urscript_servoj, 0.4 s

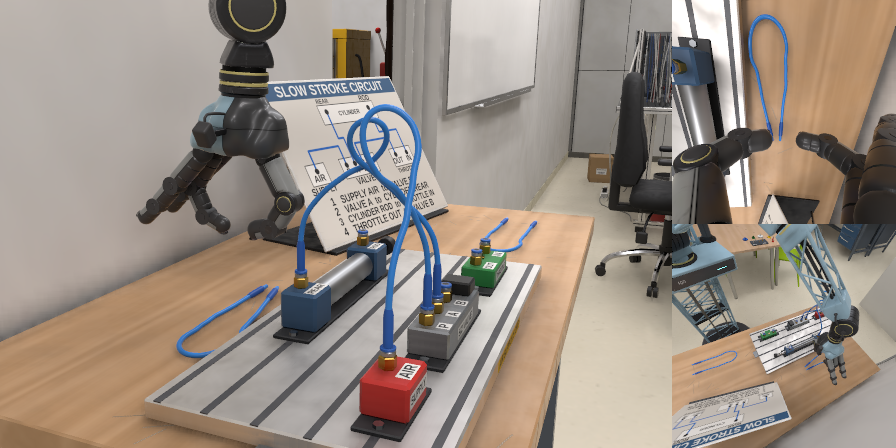R joints -16 58 5 76 -9 43 40, 845 257 97, 7 -2 -100, 96 -26 8, 28, tips 0 -26 158, 30 122 159, 0 25 160, -30 125 157. Torso joints 647. Base. Camera 604 1073 319, 13 -96 -24, -99 -14 0
servoj([-0.2819, 1.0136, 0.0819, 1.3268, -0.1626, 0.7451, 0.7048])
rq_move(208)
set_thumb([0.000, -0.026, 0.158])
set_index([0.030, 0.122, 0.159])
set_middle([0.000, 0.025, 0.160])
set_ring([-0.030, 0.125, 0.157])
set_torso([0.647])
set_base([0.000, 0.000, 0.0000])

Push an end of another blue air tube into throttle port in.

servoj([-0.2713, 1.1288, 0.0879, 1.2417, -0.1595, 0.7299, 0.6717])
set_index([0.030, 0.125, 0.156])
set_base([0.000, 0.000, -0.0002])
